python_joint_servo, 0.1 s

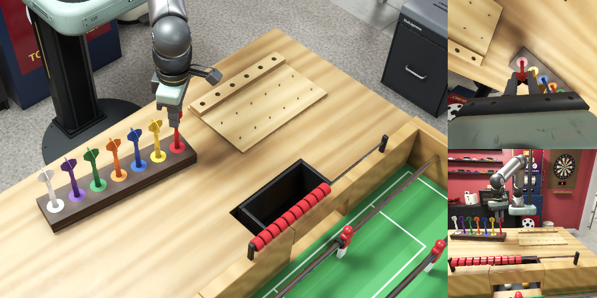R joints -7 46 -33 82 26 60 -66, 623 -138 135, -1 -1 -100, 58 -81 0, 20. Torso joints 518. Base. Camera 1377 -716 1130, -47 45 -76, 68 73 1
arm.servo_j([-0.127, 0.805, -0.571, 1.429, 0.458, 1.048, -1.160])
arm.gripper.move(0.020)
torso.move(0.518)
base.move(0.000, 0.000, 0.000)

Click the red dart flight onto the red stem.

arm.servo_j([-0.129, 0.804, -0.570, 1.434, 0.453, 1.048, -1.157])
arm.gripper.move(0.000)
torso.move(0.517)
